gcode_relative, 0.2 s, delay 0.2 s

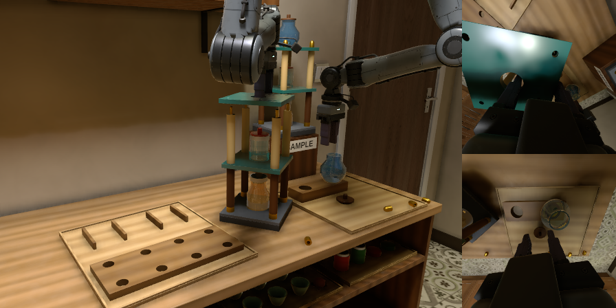R 240 -210 1001, 0 0 -100, 18 -98 0, 36. L 256 57 1167, 0 0 -100, 60 -80 0, 68. Base. Camera -615 717 1292, 81 -51 -27, -53 -85 1

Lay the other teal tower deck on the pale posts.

T2 G91 G1 X1.4 Y-2.6 Z-5.1 A0.0 B0.0 C0.0 S58.0
